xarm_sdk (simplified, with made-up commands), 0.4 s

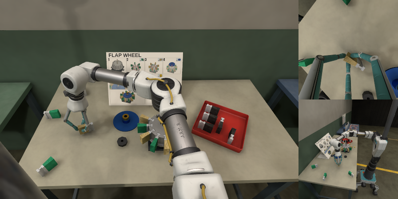R 539 213 49, -5 16 -99, 32 -93 -17, 17, tips 0 -15 199, 13 7 199, -13 8 199. Base. Camera -1 -86 752, 72 -4 -69, -5 -100 1
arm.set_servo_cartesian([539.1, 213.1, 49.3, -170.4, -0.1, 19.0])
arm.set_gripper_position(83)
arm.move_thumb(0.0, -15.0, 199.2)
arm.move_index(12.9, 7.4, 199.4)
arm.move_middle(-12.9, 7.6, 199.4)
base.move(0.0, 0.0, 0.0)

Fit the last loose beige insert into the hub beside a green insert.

arm.set_servo_cartesian([547.3, 171.3, 116.2, -170.7, 0.0, 8.1])
arm.set_gripper_position(13)
arm.move_thumb(0.0, -7.9, 197.0)
arm.move_index(-0.2, 1.9, 194.7)
arm.move_middle(0.3, 1.3, 194.1)
base.move(0.1, 0.0, 0.0)
